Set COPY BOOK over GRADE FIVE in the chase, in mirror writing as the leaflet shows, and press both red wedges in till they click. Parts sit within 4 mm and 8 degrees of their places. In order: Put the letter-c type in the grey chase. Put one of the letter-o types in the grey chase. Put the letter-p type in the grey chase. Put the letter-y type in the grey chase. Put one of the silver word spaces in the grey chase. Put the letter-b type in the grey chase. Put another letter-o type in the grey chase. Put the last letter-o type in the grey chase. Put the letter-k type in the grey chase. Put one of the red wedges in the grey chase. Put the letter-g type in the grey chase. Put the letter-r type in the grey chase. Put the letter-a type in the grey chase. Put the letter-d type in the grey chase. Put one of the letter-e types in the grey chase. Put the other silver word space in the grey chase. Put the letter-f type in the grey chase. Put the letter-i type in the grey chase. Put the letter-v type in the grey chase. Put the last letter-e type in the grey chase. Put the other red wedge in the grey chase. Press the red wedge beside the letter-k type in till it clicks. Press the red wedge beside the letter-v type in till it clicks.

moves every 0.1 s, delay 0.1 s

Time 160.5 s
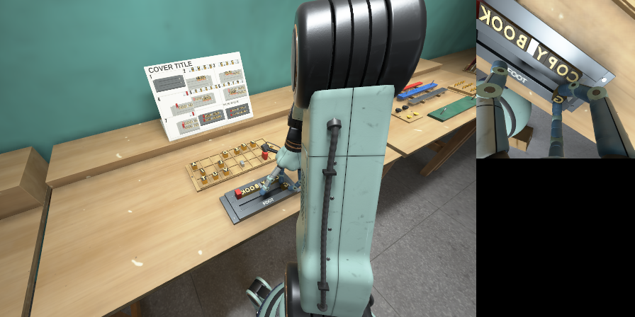C544 R536632357489598482584518550071t500413645i512506640m477517647e525514306

Rm504491498
Rm501491500
Ri508504503m500492500
Rm502495500
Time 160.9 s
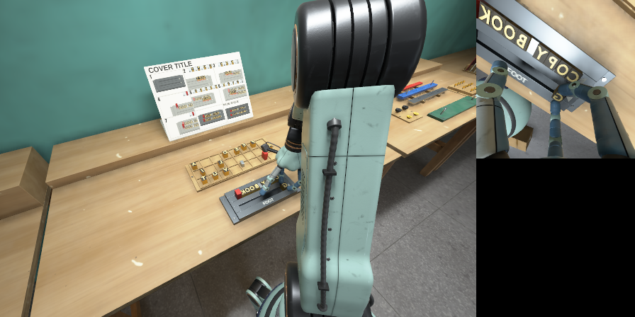C544 R536632357489598482584518550068t500413645i513506641m478510646e524514306

Rm502500501
Ri508505503m502504501
Rm501507501
Rm499508500
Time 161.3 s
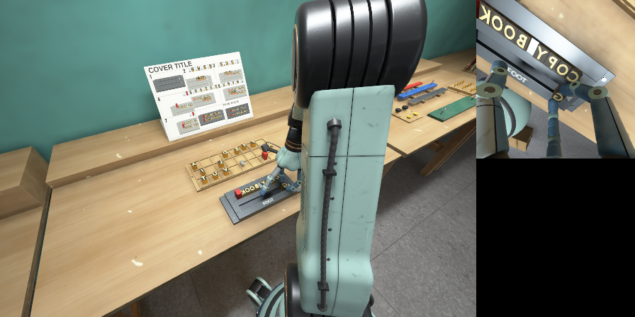C544 R536632357489598482584518550068t500413645i513507641m478508647e524514306

Rm499508499
R500499502m500507499
R500491502m501502499
R499480506i508504503m501497500
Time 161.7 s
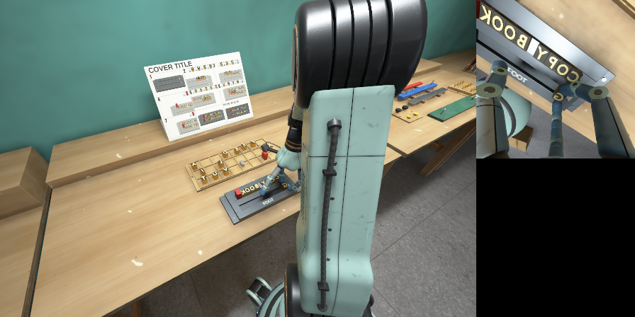C544 R536632357489598482584518550072t500413645i514508641m478517646e524513305

R499470515501500501500i507503503m501492500
R499467526501501501500i502501502m501494500
R498472536501501501500i499500501m500497500
R497479544501501501500i498500501
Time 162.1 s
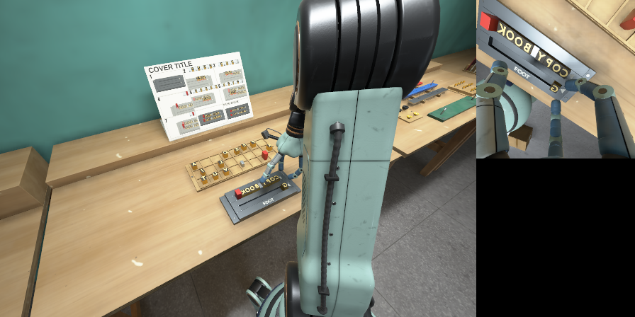C544 R535619366488598484585518550076t500413645i523512645m479512646e525513305

R497486548502501502500i499500501m500501500
R498492548502501502500
R497497549503501502500i500500501
R496504549
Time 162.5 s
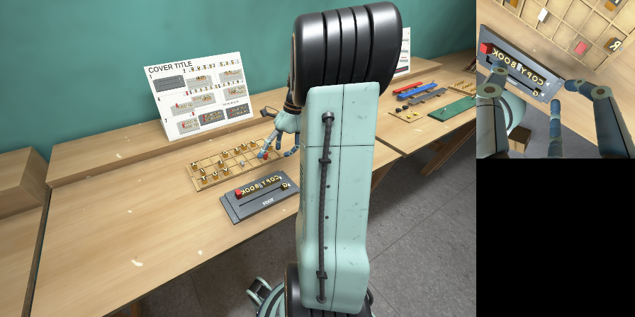C544 R534614384486598485585519549076t500413645i522512646m479512646e526518314

R496510548502501501500
R496517545503501501500
R496523538
R496525527502500501500
